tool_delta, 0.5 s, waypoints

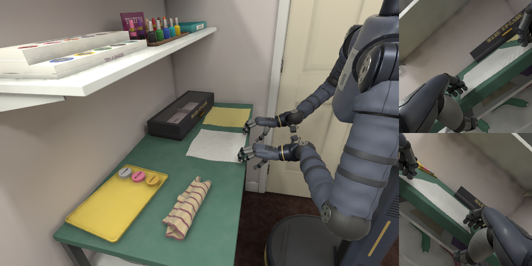R 230 563 920, -57 82 8, -81 -57 11, 62, tips 15 8 124, 21 85 125, 4 85 126, -13 86 122, -28 88 109. L 175 562 716, -54 82 20, 77 57 -28, 62, tips 15 -8 124, 21 -85 125, 4 -86 125, -13 -85 121, -26 -84 111. Base. Camera 1021, -3 50 87, 100 6 0

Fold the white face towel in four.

R498511515500500500499t500500500i500500500m500500500r500500500l500500500 L499488516500500500499t500500500i500500500m500500500r500500500l499496498 B500500500
